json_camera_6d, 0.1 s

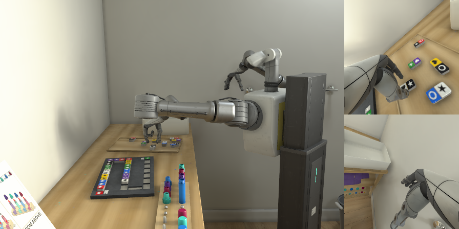R 409 -173 2200, 2 98 20, -72 -12 69, 104, tips 9 -10 133, 25 112 135, 7 113 135, -11 113 131. L -106 142 1785, 2 98 20, 99 1 -15, 20, tips 15 -26 134, 16 -76 135, 7 -47 80, -11 -44 71. Base. Camera 1349, -2 -98 -20
{"right": {"position": [0.409, -0.173, 2.200], "rotation": [-0.698, 0.161, -0.698, -0.716, -0.123, 0.688], "gripper": 0.104, "thumb": [0.009, -0.010, 0.133], "index": [0.025, 0.112, 0.135], "middle": [0.007, 0.113, 0.135], "ring": [-0.011, 0.113, 0.131]}, "left": {"position": [-0.106, 0.142, 1.785], "rotation": [0.148, -0.199, 0.969, 0.989, 0.011, -0.149], "gripper": 0.020, "thumb": [0.015, -0.026, 0.134], "index": [0.016, -0.076, 0.135], "middle": [0.007, -0.047, 0.080], "ring": [-0.011, -0.044, 0.071]}, "base": [0.000, 0.000, 0.000]}

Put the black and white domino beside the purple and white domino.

{"right": {"position": [0.409, -0.172, 2.200], "rotation": [-0.698, 0.161, -0.698, -0.715, -0.124, 0.688], "gripper": 0.104, "thumb": [0.009, -0.010, 0.133], "index": [0.025, 0.112, 0.135], "middle": [0.007, 0.113, 0.135], "ring": [-0.011, 0.113, 0.131]}, "left": {"position": [-0.106, 0.147, 1.786], "rotation": [0.148, -0.200, 0.969, 0.989, 0.011, -0.149], "gripper": 0.019, "thumb": [0.015, -0.025, 0.135], "index": [0.016, -0.077, 0.136], "middle": [0.007, -0.047, 0.080], "ring": [-0.011, -0.044, 0.071]}, "base": [0.000, 0.000, 0.000]}
